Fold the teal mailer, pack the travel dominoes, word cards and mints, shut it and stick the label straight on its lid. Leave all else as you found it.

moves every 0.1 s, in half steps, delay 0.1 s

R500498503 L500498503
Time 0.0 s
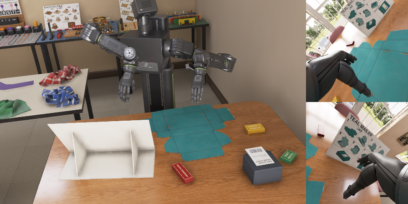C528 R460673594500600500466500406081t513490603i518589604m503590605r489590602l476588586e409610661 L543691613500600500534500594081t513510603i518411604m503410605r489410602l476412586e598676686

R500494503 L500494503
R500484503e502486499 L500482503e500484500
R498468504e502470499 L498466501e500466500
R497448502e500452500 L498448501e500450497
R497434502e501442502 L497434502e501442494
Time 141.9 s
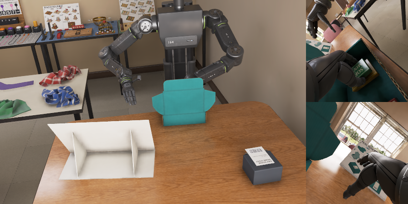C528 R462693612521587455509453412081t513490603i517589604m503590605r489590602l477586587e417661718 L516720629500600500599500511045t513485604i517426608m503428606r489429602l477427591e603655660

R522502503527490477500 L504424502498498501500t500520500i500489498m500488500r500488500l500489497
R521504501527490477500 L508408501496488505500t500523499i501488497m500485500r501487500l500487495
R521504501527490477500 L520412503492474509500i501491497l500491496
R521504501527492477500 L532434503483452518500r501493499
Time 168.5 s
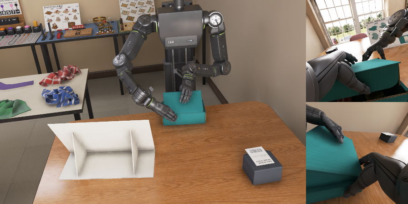C528 R505716612528586543584500446081t512490603i516589604m503590605r489591602l477585587e446660671 L523703632453581465482529594076t513506604i518418606m504417605r490417602l477419589e598695714

L500512507506500501500
L501506502510500500500l499498499
Lt499493501l499498499
Ri504501500 Lr499504501
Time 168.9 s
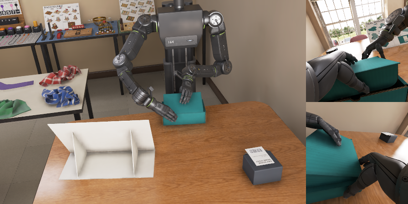C528 R505716612528586543584500446081t512490603i517589604m503590605r489591602l477586587e446660671 L523706634453581465482530594074t512504605i518418606m504417605r491414601l478418589e599695716

Lt500493501r498504501l498498499
Lr498505501
hold
L504502505508500501500t501498500i500494499m500495500r498500502l498496498
L507500515521500501500t501501500i500493498m500493500r498499502
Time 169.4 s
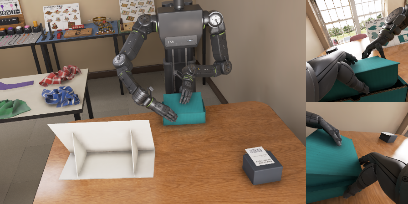C528 R505716612528586543584500446081t512490603i518590604m503590605r489591602l477586587e446660671 L523706634454582466482529594075t511505605i518418606m504417605r490414601l477417588e599695715

L509500526533500497500t501502500i500495499r497498502l498495497
Ri503498501 L509506528538504487500l498494496
L508512527535510476500t501502499l500498498
L505518524529514468500t500503499l500499499
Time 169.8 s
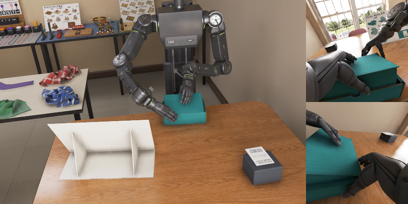C528 R505716613528586543584500446081t512490603i520590604m503590605r489591602l477586587e446660671 L524706637455586476483518597081t512507604i518410604m503410605r491408602l476413586e598694714

Ri498499500 L502518519523514467500l501500500e472498473
Ri497500500 L498518514518508471500e435510517
L498518511514504479500t500501500r498506501e417514546
Ri499501500 L500514510m500502501e431512545
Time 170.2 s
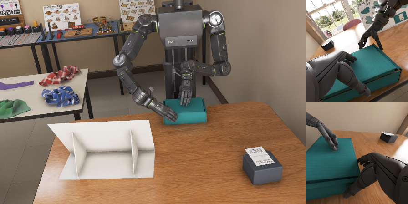C528 R506716613528586543584500446081t512490603i518589604m503590605r489591602l477586587e446660671 L525709640471595491492507599081t512510603i518411604m504409605r488407602l477413586e591695712

L502510506506500495500r499507501e461506527
Lr500506501
Lm499503501
Lr500506502
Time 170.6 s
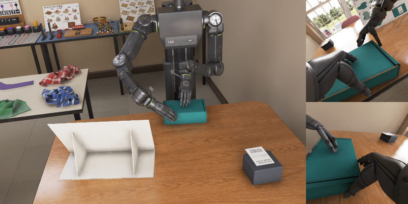C528 R505716613528586543584500446081t512490603i518588604m503590605r489591602l477586587e446660671 L525710641475597493493505600081t512511603i518411604m504408605r488409602l477412586e586696716

Lm498504501
Lr500506502
R500496500 L502504503503500500500t500498501i500502501m498505501r501506501l500502501
R488474494497508502500 L521480504496512501500t500493501i500507501m499510500r501510500l500506503
R470444487490516507500 L542454506488524501500t500488501i500512501m499514500r501513500l500508504
R455408494477528513500 L574436502476532501500t500488501i500512500m500512500r500512500
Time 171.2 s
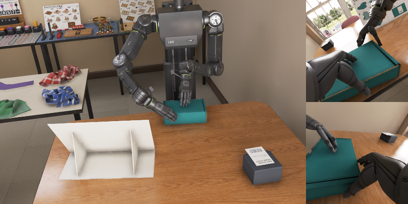C528 R505715612528586543584500446081t512490603i518588604m503590605r489591602l477586587e446660671 L525710641475597493494505600081t512509604i518414605m504412605r489414602l477415587e587696716

R450384510464536515500 L598432496468534501500i500511499m500512500r500512500l500506503
R441366525452544516500e368420580 L624444488462530499500i500511500m500512500r500512500l500509502
R433358531447550513500 L644454481459526499500t500497498i500513500m500512500r500512500l500513502
R421356525445554507500 L653454477460522497500t500493499i500506500m500510500r500505500l500511501e679428530
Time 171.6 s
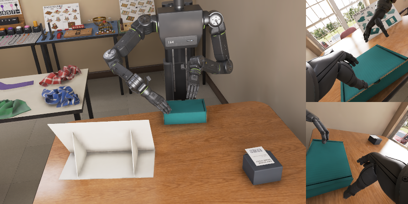C528 R496697612526595519571495430081t512490603i518588604m503590605r489591602l477586587e424648683 L541700639473594482512522597053t513496605i518431605m503431605r489432602l477426592e611692718

R411360515446554501500 L654446478466520495500t500490500i500505500m500505500r500505500l500504500
R404362505449556499500 L646426484480520490500t500493500i500501500m500501500l500504500
R400364501449556499500 L636408490492518486500t500494500i500506500m500502500
R399366499449558499500 L628392496504518482500t500499500i500501500m500501500l500500499
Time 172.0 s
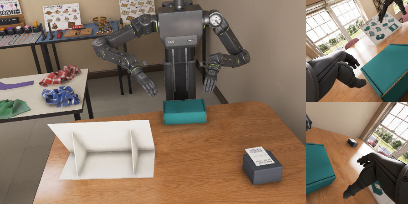C528 R484678613524596487551476417081t512490603i518588605m503590605r489591602l477586587e413638695 L562693635472591470522537590038t513488605i518437605m503437605r489437602l477434592e632682721

R398368497449556499500 L623384500510516480500t500498500l500501500
R406378499453552498500 L621378501514516479500t501487498i500505499m500504499
R418392497459546499500 L621376501514514479500t500498500i500499500m500501500
R443424498472534499500 L621376504516514478500t500499500i500499500m500499500e573304517
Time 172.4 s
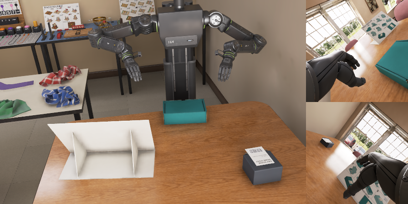C528 R466655612514587453522451416081t512490603i518588605m503590605r489591602l477586587e406627711 L585673634480595476536530588026t513480604i518442605m503440605r489438602l477436592e657649717

R468458497482520499500 L620376502516514478500t500504501e547346525
L608384503515514481500e524400522
L595396503512514483500t500501500e510446513
L568426504509510488500e505472506
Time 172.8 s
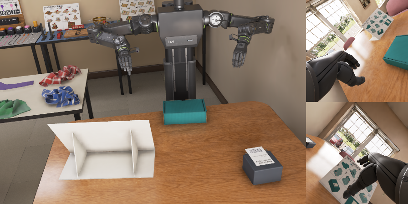C528 R461648611509582443512443419081t512490603i518588605m503590605r489591602l477586587e406624713 L601657635489598484544520588031t513483605i518439605m503438605r489438602l477437592e662631720

hold
R500498503
hold
hold
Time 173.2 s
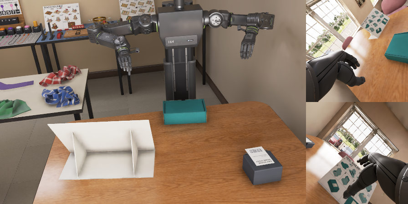C528 R460648611509582443512442419081t512490603i518588605m503590605r489591602l477586587e406624713 L610648635493599488549514586032t513483605i518439605m503438605r489438602l477437592e663628720

hold
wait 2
B502500493
B506500479
B512500462
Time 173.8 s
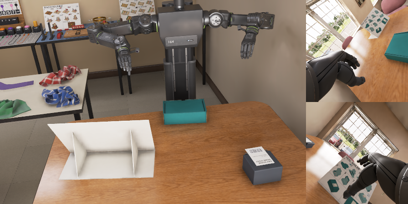C528 R460648611508582443512442419081t512490603i518588605m503590605r489591602l477586587e405624714 L609648634493599488549514586032t513483604i518439605m503438605r489438602l477437592e663628720

B516499448
B519499437
B521499429
B523499426
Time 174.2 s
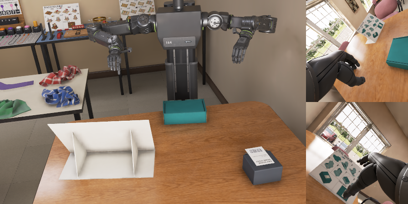C528 R439648618499582442498442418081t512490603i518588605m503590605r489591602l477586587e402625730 L590648616491599489562514577032t513483604i518439605m503438605r489438602l477437592e655628688

B523498426
B521498431
B518499440
B514500452
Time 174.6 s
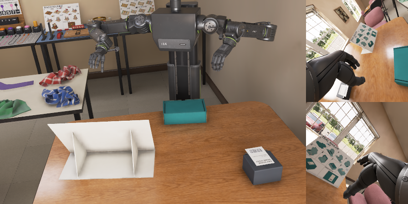C528 R417648629489582443484442420081t512490603i518588605m503590605r489591602l477586587e400624744 L565648600489599491575514564032t513483604i518439605m503438605r489438602l477437592e645628663

B510500467
B505500483
hold
hold
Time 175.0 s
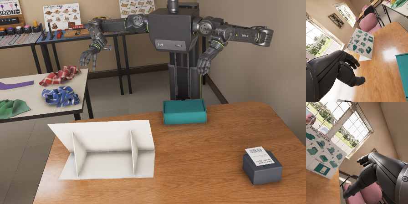C528 R405648637483582445476442422081t512490603i518588605m503590605r489591602l477586587e401624754 L550648593489599492581514556032t513483604i518439605m503438605r489438602l477437592e636628647

hold
hold
hold
L501500502
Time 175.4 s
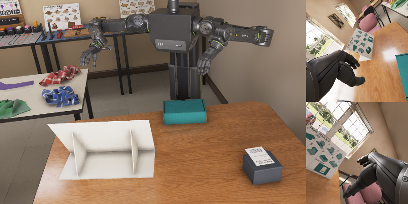C528 R406648637483582445476442422081t512490603i518588605m503590605r489591602l477586587e401624753 L551648594489599492581514556032t513483604i518439605m503438605r489438602l477437592e636628647

R501508502e500510500 L502508503e500508500
R502520503e500522500 L502520503e500520500
R502536503e500538500 L500536503e500534500
R501550502e500546500 L500550503e500548500
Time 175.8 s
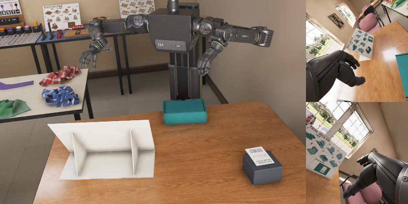C528 R406649637483582445476442422081t512490603i518588605m503590605r489591602l477586587e401625753 L551649594489599492581514556032t513483604i518439605m503438605r489438602l477437592e636629648

R500562503e500552500 L501560502e498558501
R500558503e500554500 L501558502e500556500
R500558503e500558500 L501558502e500558500
R501554502e499558498 L501556502e500556500
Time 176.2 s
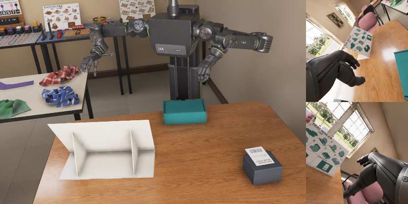C528 R406658637483582445475442422081t512490603i518588605m503590605r489591602l477586587e401633753 L551658593489599492581514556032t513483604i518439605m503438605r489438602l477437592e636637648

R501556502e499558498 L501556502e500556500
R501556502e499558498 L501556502e500556500
R501558502e500560500 L501558502e500556500
R501556502e500556500 L501554504e500554500
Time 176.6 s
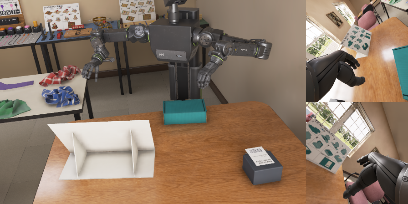C528 R406667637483582445476442422081t512490603i518588605m503590605r489591602l477586587e401642753 L551667593489599492581514556032t513483604i518439605m503438605r489438602l477437592e636647648

R501552502e500554500 L501552504e500552500
R500548503e500552500 L501548504e500548500
R500548503e500552500 L501550502e500548500
R500548503e500550500 L501548502e500546500
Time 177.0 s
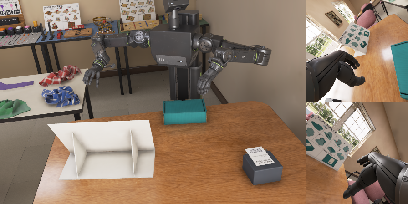C528 R406675637483582445476442422081t512490603i518588605m503590605r489591602l477586587e401650753 L551675594489599492581514556032t513483604i518439605m503438605r489438602l477437592e636655648

R501546502e499548498 L501546502e500544500
R501544502e499548498 L501544502e500544500
R501544502e499548498 L501544502e500544500
R501544502e499548498 L501544502e499544498
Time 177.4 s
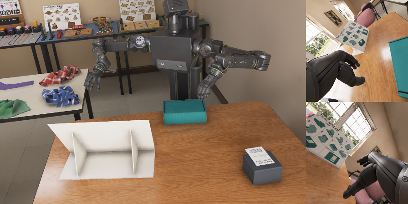C528 R406683637483582445476442422081t512490603i518588605m503590605r489591602l477586587e401658753 L551683593489599492581514556032t513483604i518439605m503438605r489438602l477437592e636663648

R501544502e499548498 L501544502e500544500
R501540502e500546500 L501540502e500540497
R500532503e500542500 L501530502e500532497
hold
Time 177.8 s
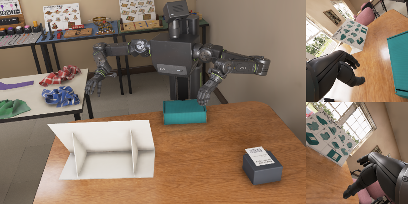C528 R406690637483582445476442422081t512490603i518588605m503590605r489591602l477586587e401665753 L551690593489599492581514556032t513483604i518439605m503438605r489438602l477437592e636670648

hold
R501500502
hold
hold
L533492465491474504500
